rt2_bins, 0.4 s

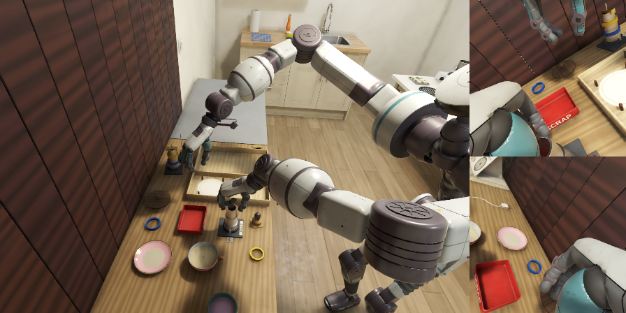R 801 -423 206, 2 0 -100, 94 34 1, 36, tips 21 30 153, 34 86 155, 9 86 155. L 707 -240 120, 0 -3 -100, -94 34 -1, 28, tips 21 -24 153, 22 -91 155, 9 -54 92. Camera 936 414 900, -26 -75 -61, -95 30 4

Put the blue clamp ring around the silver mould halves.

0 159 142 113 128 128 125 148 128 122 128 128 134 128 128 135 128 128 143 153 134 128 128 197 128 128 128 128 128 128 128 128 128
